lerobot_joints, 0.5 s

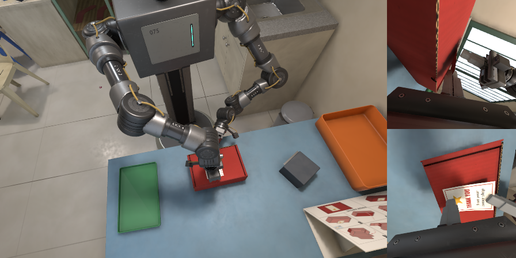R joints 89 -6 -118 63 -59 14 79, 578 8 867, 0 10 -100, -99 11 1, 0. L joints 35 33 -96 107 38 -21 -44, 486 31 856, 72 -66 -21, 26 -2 97, 0. Torso joints 775. Base. Camera 810 -105 1717, -48 10 -87, 31 95 -6
{"right_j1.pos": 89.4, "right_j2.pos": -5.7, "right_j3.pos": -118.4, "right_j4.pos": 62.6, "right_j5.pos": -58.7, "right_j6.pos": 13.7, "right_j7.pos": 78.6, "right_grip.pos": 0, "left_j1.pos": 34.9, "left_j2.pos": 33.5, "left_j3.pos": -96.4, "left_j4.pos": 107.1, "left_j5.pos": 37.7, "left_j6.pos": -21.0, "left_j7.pos": -44.1, "left_grip.pos": 0, "t1.pos": 775.2, "forward.pos": 0.0, "left.pos": 0.0, "turn_left.pos": 0.0}

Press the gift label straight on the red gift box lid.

{"right_j1.pos": 86.6, "right_j2.pos": -8.1, "right_j3.pos": -120.1, "right_j4.pos": 57.5, "right_j5.pos": -57.8, "right_j6.pos": 14.1, "right_j7.pos": 76.8, "right_grip.pos": 0, "left_j1.pos": 34.8, "left_j2.pos": 33.4, "left_j3.pos": -96.4, "left_j4.pos": 106.6, "left_j5.pos": 37.6, "left_j6.pos": -20.8, "left_j7.pos": -43.8, "left_grip.pos": 0, "t1.pos": 775.2, "forward.pos": 0.0, "left.pos": 0.0, "turn_left.pos": 0.0}
